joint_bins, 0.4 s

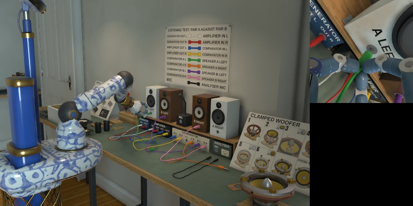R joints 8 63 57 92 52 -57 -13, 719 242 139, 84 0 -55, 27 -87 41, 7, tips 0 -12 133, 9 5 133, -11 6 133. Torso joints 528. Base. Camera -595 -1412 642, 63 75 -20, 77 -64 0

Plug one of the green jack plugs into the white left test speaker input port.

128 128 128 126 129 129 126 0 128 132 126 127 127 125 134 125 125 128 128 128 128
